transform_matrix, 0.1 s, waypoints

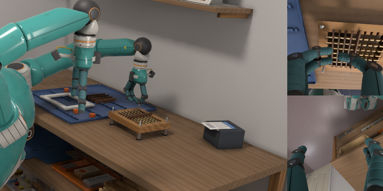R 292 -329 270, 0 0 -100, 0 100 0, 126, tips 0 -75 146, 12 74 147, -12 74 147. L 569 249 95, -2 2 -100, 46 -89 -2, 9, tips 0 14 129, 12 -13 131, -12 -13 130. Base. Camera 177 -1576 637, 22 94 -26, 97 -20 11
right matrix: -1.000 0.000 0.001 0.292 0.000 1.000 0.001 -0.329 -0.001 0.001 -1.000 0.270; gripper: 0.126; thumb: 0.000 -0.075 0.146; index: 0.012 0.074 0.147; middle: -0.012 0.074 0.147
left matrix: 0.887 0.461 -0.016 0.569 0.461 -0.887 0.019 0.249 -0.006 -0.024 -1.000 0.095; gripper: 0.009; thumb: 0.000 0.014 0.129; index: 0.012 -0.013 0.131; middle: -0.012 -0.013 0.130
base: 0.000 0.000 0.000

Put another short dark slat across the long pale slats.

right matrix: -1.000 0.000 0.001 0.292 0.000 1.000 0.000 -0.329 -0.001 0.000 -1.000 0.270
left matrix: 0.891 0.453 -0.002 0.554 0.453 -0.891 0.001 0.301 -0.001 -0.002 -1.000 0.090; gripper: 0.010; thumb: 0.000 0.014 0.130; index: 0.012 -0.012 0.131
